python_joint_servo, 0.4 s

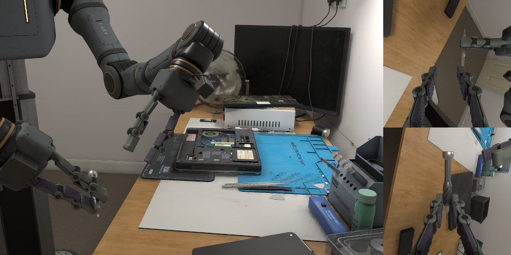R joints 36 -5 69 40 -88 -149, 636 -14 159, 19 71 -68, 32 61 73, 13. L joints 38 5 78 46 -106 9, 599 102 203, 7 -65 -76, -12 -76 64, 38. Torso joints 712. Camera 1118 -200 427, -75 59 -30, 62 78 0
right.servo_j([0.629, -0.093, 1.201, 0.699, -1.532, -2.603])
right.gripper.move(0.013)
left.servo_j([0.655, 0.083, 1.359, 0.811, -1.843, 0.153])
left.gripper.move(0.038)
torso.move(0.712)

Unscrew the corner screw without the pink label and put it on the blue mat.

right.servo_j([0.629, -0.093, 1.202, 0.700, -1.532, -2.602])
right.gripper.move(0.000)
left.servo_j([0.697, -0.063, 1.203, 0.738, -1.762, 0.062])
